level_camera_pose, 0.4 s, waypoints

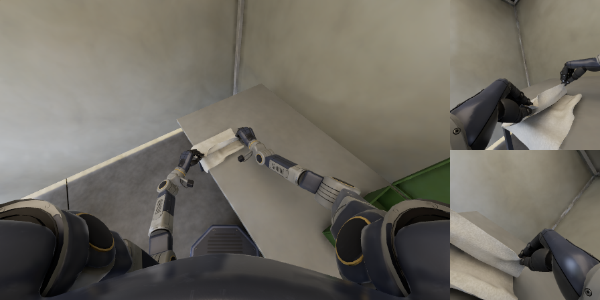R 74 684 540, -29 76 58, -34 -65 68, 0, tips 12 43 125, 22 48 125, 4 51 127, -12 47 122, -28 48 110. L -129 688 408, 55 62 56, 6 64 -77, 0, tips 16 -42 125, 25 -50 126, 4 -49 126, -12 -47 122, -28 -49 109. Base. Head 0 57. Camera 751, 0 84 54, 100 0 0
R518671385471576558466435568000t500500500i500500500m500500500r500500500l500500500 L468672352555562556506564423000t500500500i500500500m500500500r500500500l500500500 B500500500 E500500

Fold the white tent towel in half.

R520675381470575559466434567000t505521492i498490496m501492497 L470676349555561557506565424000t502478491i495513494m500507496 E501500
